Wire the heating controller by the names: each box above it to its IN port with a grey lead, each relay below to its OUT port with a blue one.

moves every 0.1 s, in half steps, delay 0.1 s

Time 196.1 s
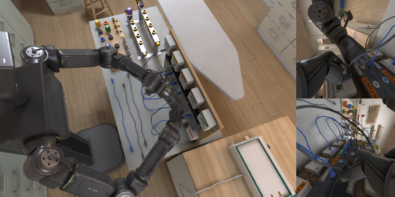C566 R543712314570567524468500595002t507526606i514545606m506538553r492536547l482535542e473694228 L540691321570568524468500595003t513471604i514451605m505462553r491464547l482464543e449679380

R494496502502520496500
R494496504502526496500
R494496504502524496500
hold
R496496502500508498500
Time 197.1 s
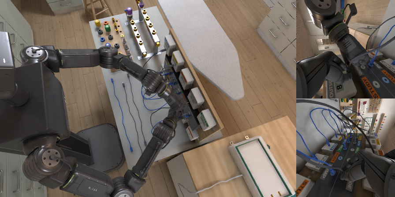C566 R543711314575565512484500599002t506527606i514545606m506538553r492536547l482535542e471697229 L540691321570568524468500595002t514471604i513450605m505462553r491464547l482464543e449679380

R506500506 L510500504
R508498506 L510498506
R510498506 L510498506
R510498506 L510498508
R510498506 L508498508
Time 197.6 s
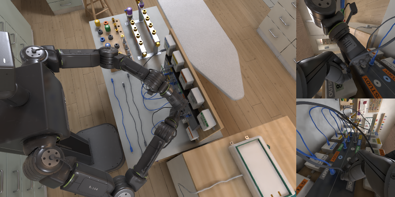C566 R544711315575565512484500599002t506527606i514545606m506538553r492536547l482535542e472696230 L543691322570568524468500595002t514471604i513450605m505462553r491464547l482464543e450678379

R508498506t505519494 L508498506
R508498506t505522493i503484494
Rt504518495i502487495
Rt505520494i503485494 Lt500488496i501510497
Rt507522493i503483493 Lt500486495i502512496
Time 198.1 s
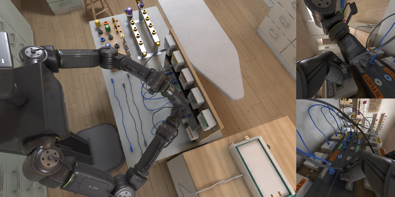C566 R546711316575565512484500599002t507526606i514545606m506538553r492536547l482535542e473696231 L544691322570568524468500595002t514471604i514451605m505462553r491464547l482464543e450677378

Rt508525492i504482492 Lt500484494i502514495
Rt508528491i504480491 L500500504t501482493i503517494
Rt508530489i504478489 Lt501481492i503519492
Ri505477489 Lt501480492
Rt508530489 Li502520491
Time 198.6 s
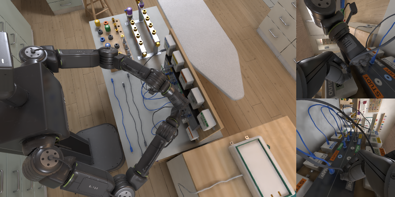C566 R546711316575565512484500599002t507526606i514544606m506538553r492536547l482535542e473696231 L544691323570568524468500595001t514470604i516451606m505462553r491464547l482464543e450677378

hold
hold
hold
hold
hold
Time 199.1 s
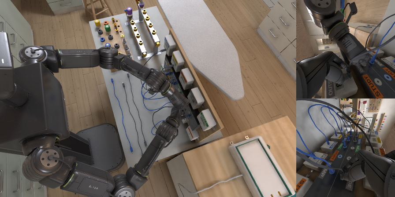C566 R546711316575565512484500599002t507526606i514544606m506538553r492536547l482535542e473696231 L544691323570568524468500595001t513470604i515451606m505462553r491464547l482464543e450677378

hold
hold
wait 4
R504500504t508531488i505476488 L504500506t503480491
R508500506 L506500506t503479491i502521490
R510500506 L508500508
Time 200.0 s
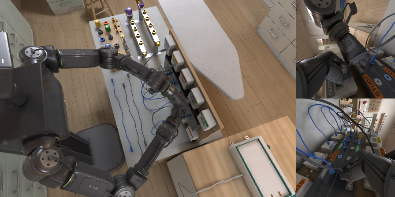C566 R546711316575565512484500599002t507526606i514544606m506538553r492536547l482535542e473696232 L544691323570568524468500595001t514470604i515450606m505462553r491464547l482464543e451677378

R512500505 L510502508500500498500
hold
R510502506
hold
hold
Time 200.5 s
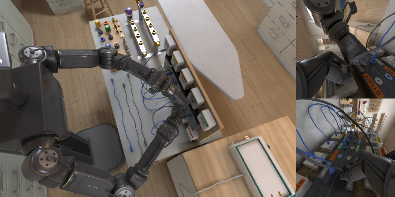C566 R546711316575565512484500599002t508526606i514544606m506538553r492536547l482535542e474696232 L545691323570567524468500595001t514470604i515450606m505462553r491464547l482464543e451677378

hold
hold
R504500502500496500500t507531488i504477488 L498500502t502486495i501515494
R498502498500492500500t506521493i502486494m500499503r500500501l500500501 L492500498t501497499i500504499
R494502496500488502500t506507497i500502498m500500505r500499503l501498504 L486502497t500501500i500499500
R488502497500488502500t505498499i497510500m500498507r500499505l501498506 L480502495t500501500i500499500
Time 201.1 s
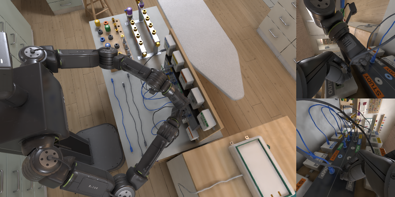C566 R547712316574565514482500598001t509527606i518545606m506538554r492536548l482535543e474695232 L545691323570567524468500595002t514471604i516450606m505462553r491464547l482464543e451677378

R482502495498488502500t503496499i493510498m500499507r500499504 L476500495t500501500i500498500
R480500495498488502500t503495500i496507499l500499503 L476498493t501502500i500498500
R482498497t501497500i498503500r500500502 L480498495t501503500i500497500
R490498498500494500500t500499500i500500501l500500502 Lt500503500m500500501r500500501l500500501
R496498500i500499500r500500502 Lt499502500i498499499m500501505r500501503l500502502
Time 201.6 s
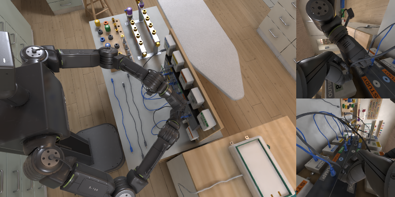C566 R544712315572567519474500597010t513523604i512556605m506536562r492534553l482533549e473694229 L542691322570567524468500595007t514474604i516446606m505462553r491464547l482464543e449679379

Rt499501500 Lm500500505l501503503
Rr500500501 Lt499501500m500500505r500502505l500501503
Rr500499501 Li499500500m500500505r500500504l500500502
Li499500500r500500503l500500501
Rt500503500i500498500 Lt499498500i499501500m500500504r500500504l501501504
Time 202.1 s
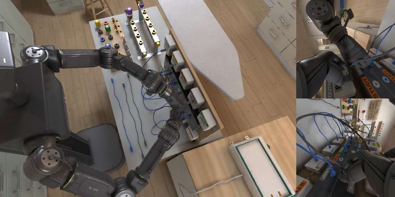C566 R544712315572567520473500596009t512524604i513555605m506536562r492534555l482533550e473694229 L542692322570567524468500595009t513476604i513445605m505463560r491466552l481466547e449679379

R496498500500494498500t500505500i500496500 L496498502500500498500t499496500i500504500m500500502
R498496500500488498500t500505500 L496496502500502496500
Rt500505500i500496500 L496496502500502498500t500496500i500505500
R498496500500494502500t500505500i500496500 Lt500496500i500505500
R496498500500498500500t500499500i501496500 Li500505500
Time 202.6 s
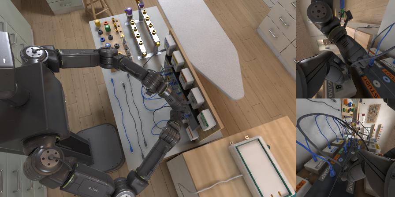C566 R544712315571566523469500595001t513529605i513550605m506536562r492533555l482533550e474694228 L541691322571566523469500595002t513471604i513450605m505463562r491466556l482467550e449679380

Rt500501500i500499500 Lt500496500i501505500
Rt500506498i501495498r500500499l500500499 Lt500496500i501504500
R498498502498500502500m500500498r500500498l500500498 L498498502498500502500t500498500i500503499
R502498504t500507498i501495498m500500497r500500497 L502498504t501494498i501508497m500500499r500500498l500500499
R506498506l501500498 L508498506t501490496i502512495m500500497l501500498
